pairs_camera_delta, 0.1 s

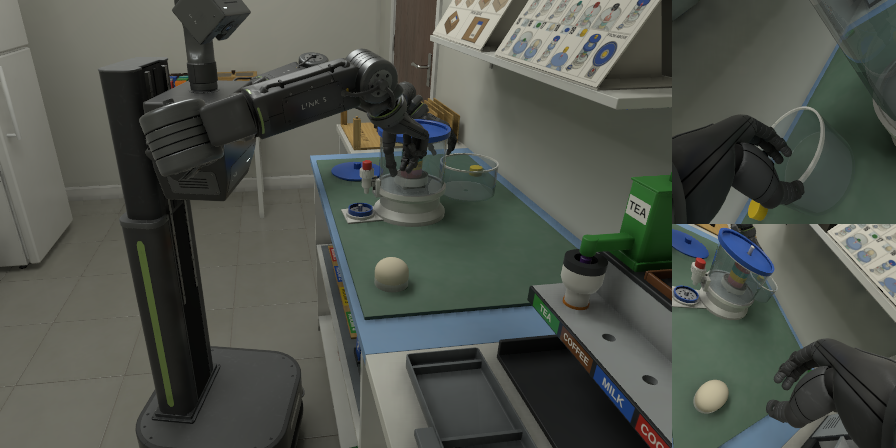R 116 -101 927, 1 90 43, 75 -30 60, 19, tips 13 24 104, 20 55 105, 6 56 105, -8 34 55, -18 33 50. L 315 -217 1534, 21 89 40, -90 2 44, 30, tips 13 -19 104, 18 -61 106, 3 -61 105, -10 -61 102, -23 -63 92. Base. Camera 603, -1 -90 -43

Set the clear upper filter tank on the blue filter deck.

R: position x=+0 y=+0 z=+0 grip=+1 thumb thumb_x=+0 thumb_y=+0 thumb_z=+0 middle middle_x=+0 middle_y=+0 middle_z=+0 ring ring_x=+0 ring_y=+0 ring_z=+0 little little_x=+0 little_y=+0 little_z=-1 | L: position x=+0 y=+13 z=+5 rotation rx=-0.2 ry=+0.2 rz=-0.4 grip=+1 thumb thumb_x=+0 thumb_y=+0 thumb_z=+0 index index_x=+0 index_y=+0 index_z=+0 middle middle_x=+0 middle_y=+0 middle_z=+0 ring ring_x=+0 ring_y=+0 ring_z=+0 little little_x=+0 little_y=+0 little_z=+0 | base forward=+0 left=+0 turn_left=+0.0
